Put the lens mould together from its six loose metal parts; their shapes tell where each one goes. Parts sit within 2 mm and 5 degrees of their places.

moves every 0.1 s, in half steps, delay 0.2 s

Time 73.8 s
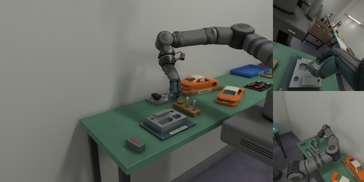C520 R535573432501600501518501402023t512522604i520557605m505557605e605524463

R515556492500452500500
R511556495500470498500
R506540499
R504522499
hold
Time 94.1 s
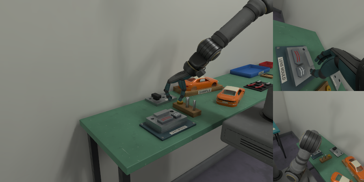C520 R537577435500600499408500538026t513520605i520559606m505559605e625485431

R551500566502426500500
R550502564502426500500
R550504562502426500500
R549504558500426500500
R546506555500430500500e524616533
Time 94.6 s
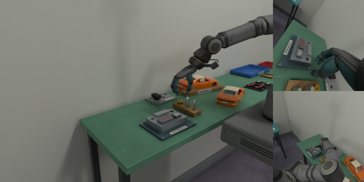C520 R547577448500600499400500490026t513520605i520559606m505559605e648510454

R538512548500438500500
R527524535500456500500
R515528521502474500500
R506524509502488500500
R503512503
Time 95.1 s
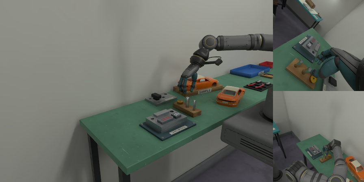C520 R555578457500600499412499453026t513520605i520559606m505559605e654532461

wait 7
R498500500
hold
hold
hold
R500510498t500502500i500497500m500498500
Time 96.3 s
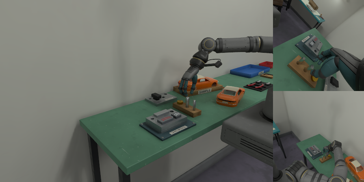C520 R555581458500600500414500448026t513520605i520559606m505559605e654534462

R499520496t500504499
R499534496t501508498i499496499m500497499
R498542499t500501500i500499500m500499500
R500546500
R500544500i500501500
R500534500
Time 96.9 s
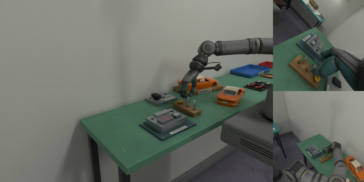C520 R555585457500600500414500448018t513525604i520555605m505556605e653535462

R500522500
hold
hold
hold
Rt500503500i500498500m500497500
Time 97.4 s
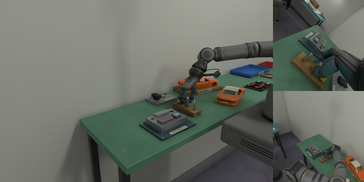C520 R555592457500600500414500448021t513523604i520556605m505557605e653537463

Rt500505500i500496500m500495500
Rt500505500i500496500m500495500
Rt500505500i500495500m500495500
Rt500501500i500499500m500499500
Rt500505498i500498499m500498499
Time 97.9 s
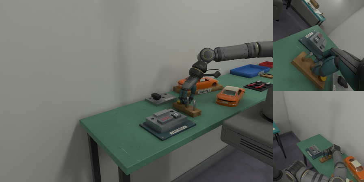C520 R555592457500600500414500448013t513527605i520552605m505552605e653537463

Rt501509497i499497499m500497498
Rt501510497i499496499m500496498
Rt501510497i499495499m500495498
R500494502
R500488502e498504500
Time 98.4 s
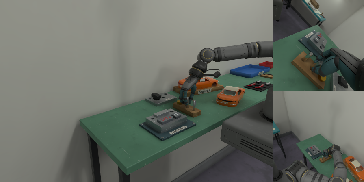C520 R555592457500600500414500448009t513529604i520552605m505551605e653537463

R500478502i499495498
R500472500
R500466500
R500462500
R500470500
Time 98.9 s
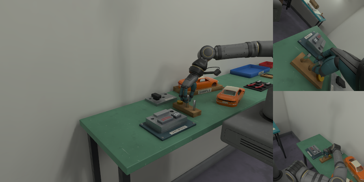C520 R555589458500600500414500448009t513529604i520551605m505550605e653537462

R498482500498500500500
hold
hold
hold
hold
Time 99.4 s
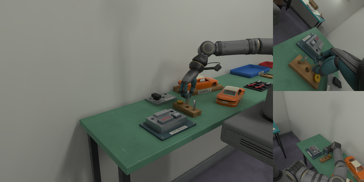C520 R555585458500600499414499448009t513529604i520551605m505550605e653535462

R500484500
R498468499500498500500
R492442494500496500500
R480426484500492500500
R459424467498484500500e450478516
R438436449497476503500e428490525
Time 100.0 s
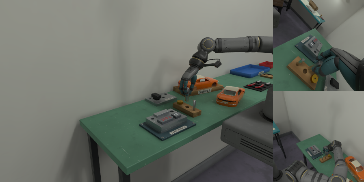C520 R554580457500600499415499447009t513529604i520551605m505550605e653534462

R421466435495468503500
R415496430495466503500
R426532438497470503500
R441556452499476502500
R464564471499486502500
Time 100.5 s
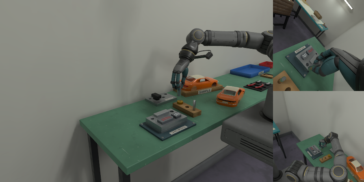C520 R541571446499600497426497433009t513529604i520551605m505550605e640531467

R482556486
R495538495
hold
hold
hold
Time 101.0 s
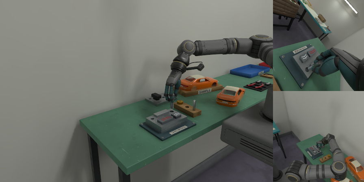C520 R535581442498600496431496427009t513529604i520551605m505550605e630535469

hold
Rt500509497
hold
hold
R500504500
R500508500
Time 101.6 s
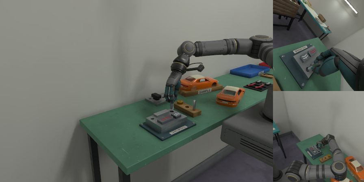C520 R535582441498600496431496427009t513529604i520551605m505550605e630536469

R500512500
R500512500
R500510500
R500508500e502512501
R500508500
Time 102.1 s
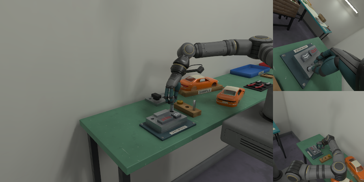C520 R535584441498600496431496427009t513529604i520551605m505550605e630536469

R500510500
R500510500
R500512500
hold
hold
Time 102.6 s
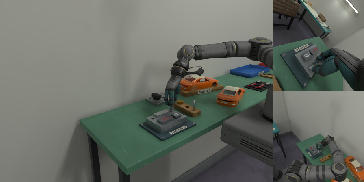C520 R535586441498600496431496427009t513529604i520551605m505550605e630538469

hold
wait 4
R500504502
R500508502
R500510500
R500510500t500507498i499496499m500497499
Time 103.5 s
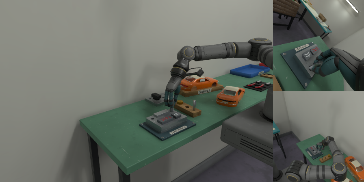C520 R535587441498600496431496427009t513529604i520551605m505550605e630538469

Rt500502500i500499500m500499500
R500502500t500499500i500501500m500501500
Rt500499500i500501500m500501500
R500496500t500498500i500502500m500502500
R500480500t500498500i500503500m500503500
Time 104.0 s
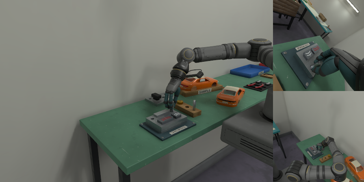C520 R535589441498600496431496427011t513528604i520552605m505551605e630539469

R502462501i500502500m500502500
R516440506t500497500i500502500m500503500
R536430512502500500500t500497500
R571440522504500499500i500501500m500502500e567482486
R602462531i500501500e600496478
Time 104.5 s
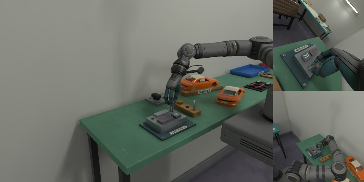C520 R536583442498600496431496427018t512525604i520555605m505555605e630537469

R620486537505500497500e612508471
R618502538t500499500
R589518528503500497500
R555530516
R526528506501498498500
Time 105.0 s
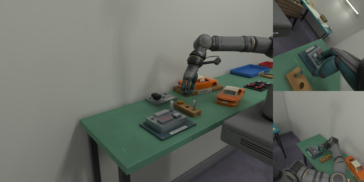C520 R555577448499600499431498428021t512523604i520556605m505556605e648535465

hold
hold
hold
hold
hold
hold
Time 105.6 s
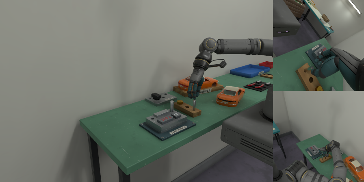C520 R560581449500600500432500427021t512522604i520556605m505556605e654537462

R499508502t501502500m500499500
R499520502t501506499i500498500m500497499
R499534502500502500500t500501500i500499500m500499500
R500542502t500504499i500498499m500498499
R500546500t500499500i500499500m500500501
R500544500t500502500i500499500m500499500
R500534500t501505499i499497500m500498499
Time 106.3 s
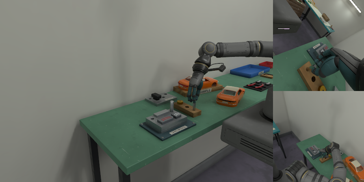C520 R560586449500600500431500428015t513526604i520554605m505554605e654538462

R500522500t500498500i500500501m501500500
R500512500t500497501m500501501
Ri500501500m500501501
hold
Rt500502500i500495500m500497500
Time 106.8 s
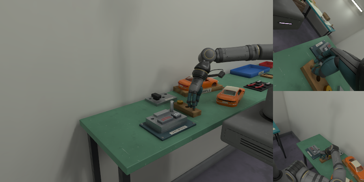C520 R560592449500600500431500428015t513526604i520554606m506554605e654540463

Rt500506500m500495500
Ri500494500m500494500
Rt500502500i500498500m500499500
Rt500504499i500496499m500498499
Rt501508497i499495498m500497498
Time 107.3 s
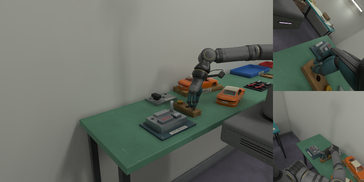C520 R560592449500600500431500428008t513529605i520549606m505549606e654540463

R500498502t500504499i499497499m500498499
R500494502t501504499m500498499
R500486502t501505498i499497499m500497499
R500478500t501506498e502502500
R500472500e502500500
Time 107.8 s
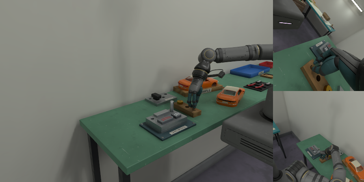C520 R560592449500600500431500428006t513530604i520548605m505549605e654540463

R500466500e502498500
R500464500e498486499
R500470500e498488499
Rt500507498i500496499
Rt500508497i499495498m500496498
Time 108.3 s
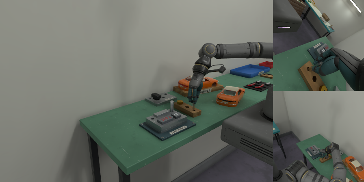C520 R560586449500600500431500428005t513530604i520548605m505549605e654539462

Rt501509497
Rt501509497i499494498m499495498
hold
R498492500
R498476500
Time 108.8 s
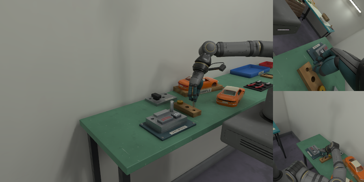C520 R560585449500600500431500428004t513531604i520547605m505548605e654538462

R489454496
R477432489498500500500
R454426478
R428432464496500501500
R404450453497500503500e408470526
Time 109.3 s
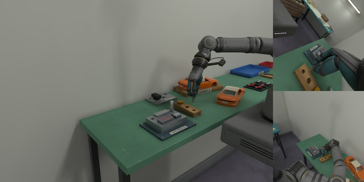C520 R559579449500600500431500428003t513531604i520546605m505548605e653536463

R390470446e395476525
R386486443497500505500e388484521
R383496441497500505500e384488513
R381504440495500505500
R381514440
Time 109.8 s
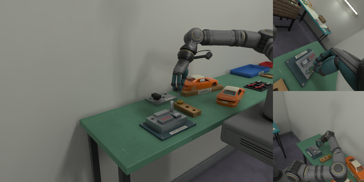C520 R539570439499600498431498428003t513531604i520546605m505548605e636530467

R390530446497500503500
R407550454
R432560467499500502500
R460562481
R482550492
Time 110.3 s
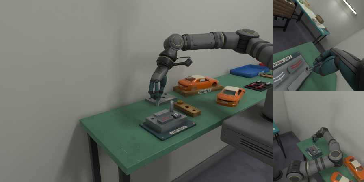C520 R519573429498600495431495427003t513531604i520546605m505548605e613529467

hold
hold
hold
R502500500
hold
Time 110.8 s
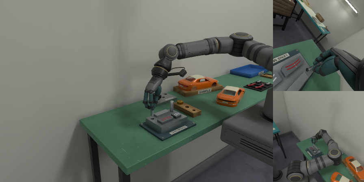C520 R514582426497600495431494427003t513531604i520546605m505548605e608532466

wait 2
R504504501499500502500e507514504
R504508501497500505500
R504512501
R504510499
R502510500
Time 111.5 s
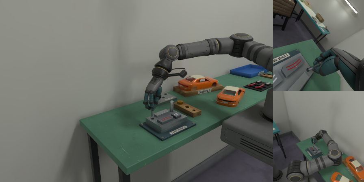C520 R514583426496600495431493427003t513531604i520546605m505548605e608534467

R502510500
R500510502
R500510500
R500510500
R502512500
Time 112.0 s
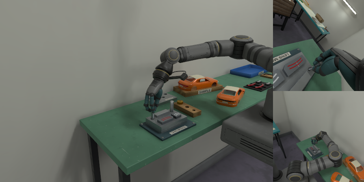C520 R514585426495600494432492428003t513531604i520546605m505548605e609535467

hold
hold
hold
hold
hold
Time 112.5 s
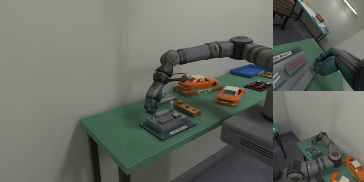C520 R515587426495600494432492427003t513531604i520546605m505548605e609536467

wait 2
R500502502
R500506502
R500510502
R502512501t501507498i499497499
Rt500502499i500499499m500499499
R502502500t500499500i500501500m500501500
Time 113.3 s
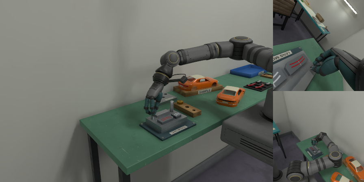C520 R514588426495600494432492427003t513531604i520546605m505548605e609536467

Rt500499500i500501500m500501500
R500494500t500498500i500502500m500502500
R500480500t500497500i500503500m500502500
R501462504m500502500
R504440518t500492500i500509500m500507500
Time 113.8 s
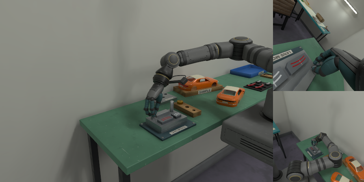C520 R515589426495600494432492427007t512529604i520548605m505550605e609537468

R507430539500504500500t500487500i500514500m500513500
R512440577502508500500t500485500i500516500m501514500
R516460611501512498500e534500506
R518482636503514495500e530510507
R520492645503514495500m500502500e524516507
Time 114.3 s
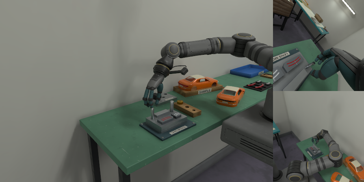C520 R515579431495600494430492429033t512516604i520562605m505563605e611533467

R521498649503514495500
R524500651505514495500
R524504651505514495500
R523510647505514495500
R520524635505514497500
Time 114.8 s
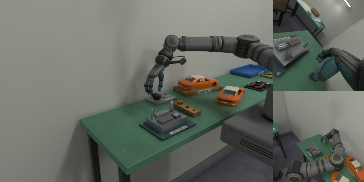C520 R519577455497600496425495434044t512511604i520567605m505568605e616535469

R517540615503512497500
R511552580
R506554544e492530500
R502538518502502500500e498522500
Re500516502
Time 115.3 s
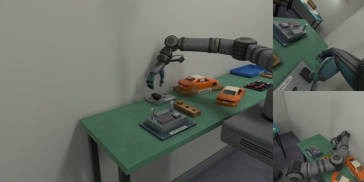C520 R523581482499600499419498441044t512511604i520567605m505568605e614538469

hold
hold
hold
hold
hold
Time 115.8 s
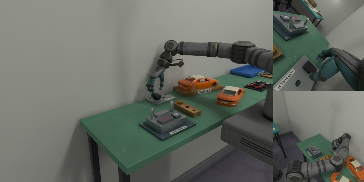C520 R523587486500600499418499442044t512511604i520567605m505568605e613541469

R500508500t500505500i500496500m500496500
R501520498t501506500i499498500m500498500
R501532498500502500500t500502500
R501540498t500503500i500498500m500499500
R500542500t501509499i500495500m500495499
R500540500t500501500i500499500m500499500
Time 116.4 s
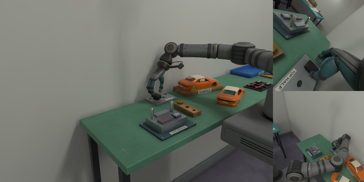C520 R523590485500600499418499443038t513515604i520565605m505565605e613542469

R500530500t500507499i500496499m500496499
R500520500t499496501i500501500m500501501
hold
Rt500495501
Rt500498500
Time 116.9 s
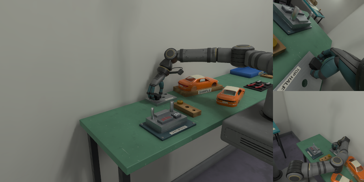C520 R523596485500600499418499443030t513519604i520561605m505562605e614545469

Rt500503500i500498500m500497500
Rt500506500i500496500m500494500
Ri500496500
Rt500505500i500496500m500494500
Rt501500500i500496500m500494500
R500502500i500496501m500499500
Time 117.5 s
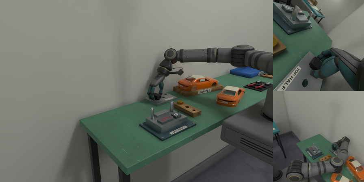C520 R523597485500600500418499443027t512519605i520560605m505558606e613545469

Ri500496500
Rt500501500i500494500
Rt500505499i500497499m500497499
Rt501512497i499494498m500493497
Rt502519495i499491497m500490496
Rt502520494i498490497m499490496
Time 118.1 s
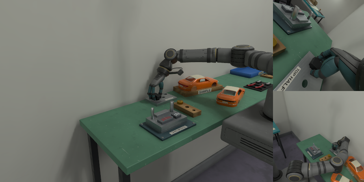C520 R523597485499600500418499443024t513519605i520555606m505556606e613545469

hold
R500492500
R500484502i499490497
R500468502
R500456500
R502460500
R502472500
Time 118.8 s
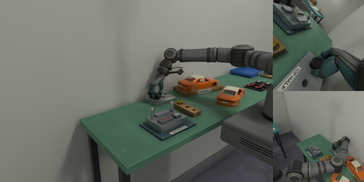C520 R523596486500600499418499443020t513521604i520554605m505554605e613544469

hold
R500490500
R500494500501500498500
hold
hold
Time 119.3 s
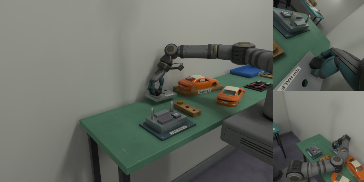C520 R523591486499600499418499443020t513521604i520554605m505554605e614542469

hold
R501478498
R501458496
R501426485e504474499
R501406469e508464498
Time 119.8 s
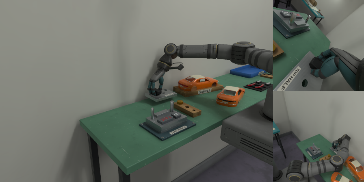C520 R523591486500600500418500443020t513521604i520554605m505554605e613541469

R499402436e518456498
R498410406e526450496
R497436375500498498500e525448494
R498464361499498496500e523454492
R497484351e517460492
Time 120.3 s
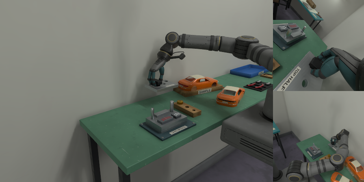C520 R523575478500600500418500443020t513521604i520554605m505554605e616535469

R497494349499500496500e508466492
R496498347e498466490
R497498349e487462487
R498502354499498496500e480460484
R498506369
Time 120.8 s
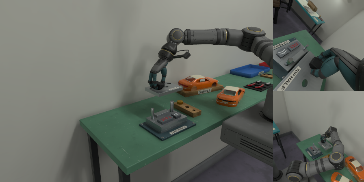C520 R522571449502600500418502443020t513521604i520554605m505553605e619527467

R499514400
R500520432
R502516465
hold
hold
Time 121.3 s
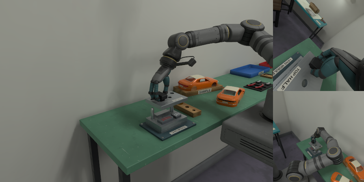C520 R521573425504600500418503442020t513521604i520554605m505553605e615520464

hold
hold
Rt501519494m500492497
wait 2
R500500502
R499504502500500498500
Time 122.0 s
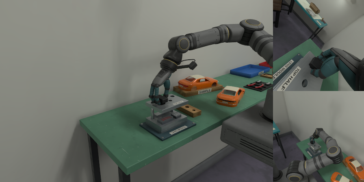C520 R521575423503600499419503442020t513521604i520554605m505554605e614520464

R499506502
R499508502
R500508502
R502508500
R502508500
